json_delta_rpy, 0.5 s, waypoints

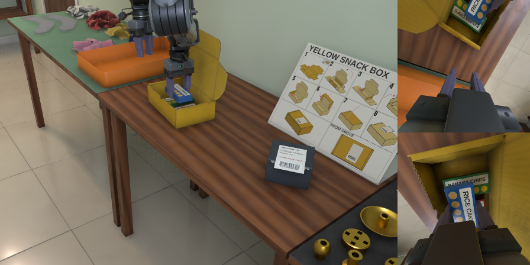R 254 0 73, 0 0 -100, 100 0 0, 54. L 211 194 162, 0 -15 -99, -94 -33 5, 36. Base. Camera -334 -1101 666, 45 73 -52, 86 -51 4

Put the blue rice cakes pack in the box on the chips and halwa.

{"right": {"position": {"x": 0.8, "y": 3.2, "z": -33.5}, "rotation": {"roll": -0.2, "pitch": -0.1, "yaw": -0.1}, "grip": 0.71}, "left": {"position": {"x": -0.1, "y": -0.9, "z": -0.1}, "rotation": {"roll": -0.1, "pitch": 0.0, "yaw": 0.0}}}
